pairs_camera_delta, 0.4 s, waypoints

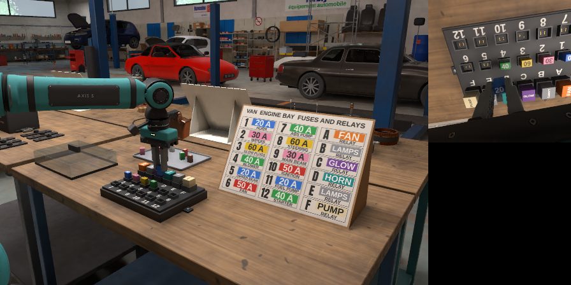R -164 72 1067, 1 95 30, -83 -16 53, 19. Base. Camera 483, -1 -96 -28

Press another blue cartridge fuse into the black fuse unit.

position x=+10 y=+35 z=-24 rotation rx=-1.0 ry=+5.6 rz=+1.3 grip=-19 | base forward=+0 left=+0 turn_left=+0.0
